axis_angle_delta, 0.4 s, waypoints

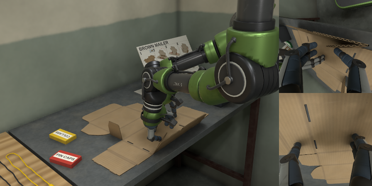R 482 -104 16, 9 0 -100, 10 99 1, 126, tips 0 -75 145, 12 75 146, -12 74 146. L 396 30 60, 7 -58 -81, 17 81 -56, 44, tips 0 31 145, 12 -30 147, -12 -30 147. Base. Camera -101 785 575, 57 -73 -38, -80 -60 -5

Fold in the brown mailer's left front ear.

right position: -0.3 -0.1 -0.9; rotation: -1.00 0.02 0.04 0.7; gripper: 11.8; thumb: 0.0 0.7 0.3; index: 0.0 -1.2 0.4; middle: 0.0 -0.1 0.0
left position: -0.5 -0.4 3.7; rotation: -0.12 0.99 -0.04 0.9; gripper: 4.3; thumb: 0.0 -0.1 0.0; index: 0.0 0.0 0.0; middle: 0.0 0.0 0.0
